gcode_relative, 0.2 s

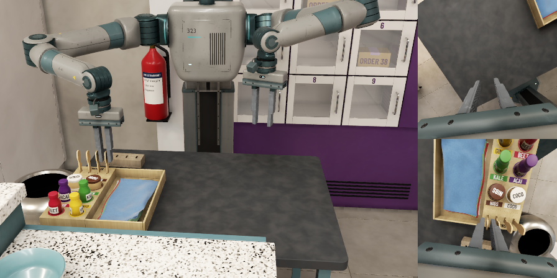R 585 -316 95, 0 0 -100, -7 -100 0, 16. L 529 185 199, 1 -1 -100, -43 -91 0, 38. Base. Camera 1843 41 731, -91 -2 -41, -2 100 -1

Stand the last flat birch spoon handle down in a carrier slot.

T1 G91 G1 X0.3 Y0.2 Z7.5 A0.0 B0.0 C0.0 S17.2
